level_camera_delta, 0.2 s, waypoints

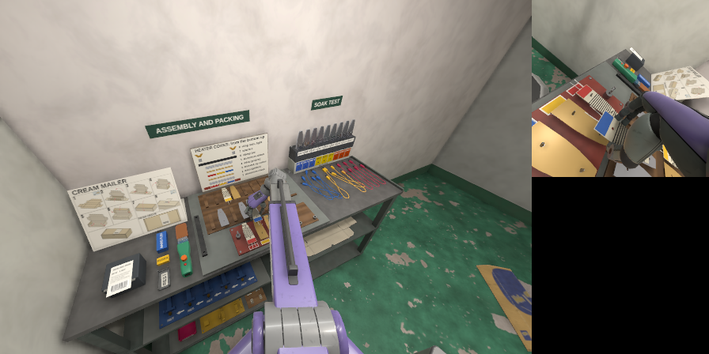R -51 731 613, -4 100 1, -91 -3 -42, 38, tips 15 21 122, 24 74 123, 6 74 123, -8 29 70, -17 31 62. Base. Camera 1618, 0 62 78, 100 0 0

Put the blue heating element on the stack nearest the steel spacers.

R553498475500499500485t501504499i500498500m500498499r500500498l500500501 B500500500
